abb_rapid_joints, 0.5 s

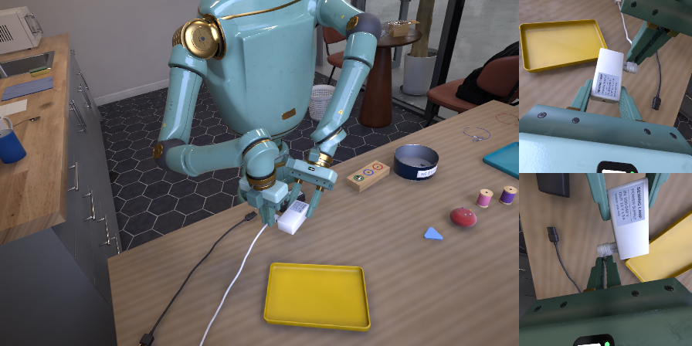R joints 25 39 -18 108 99 -140 -25, 429 -321 99, 1 1 -100, 96 26 2, 6. L joints 97 -22 -142 70 155 8 141, 451 -234 91, 20 -71 -67, -96 -28 0, 45. Torso joints 337. Camera 913 -635 668, -68 43 -59, 60 79 -11
T_ROB_R: MoveAbsJ [25.4,38.7,-18.3,108.0,98.6,-139.9,-24.5], vmax, fine, tool0;
T_ROB_R: g_MoveTo 6.3;
T_ROB_L: MoveAbsJ [97.4,-21.7,-142.0,69.5,154.7,7.6,140.9], vmax, fine, tool0;
T_ROB_L: g_MoveTo 44.9;
Set_torso [337.5];

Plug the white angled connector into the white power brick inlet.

T_ROB_R: MoveAbsJ [26.6,37.9,-18.7,106.5,97.9,-139.8,-25.1], vmax, fine, tool0;
T_ROB_R: g_MoveTo 0.0;
T_ROB_L: MoveAbsJ [97.0,-21.3,-141.4,69.7,154.1,7.4,140.6], vmax, fine, tool0;
T_ROB_L: g_MoveTo 34.9;
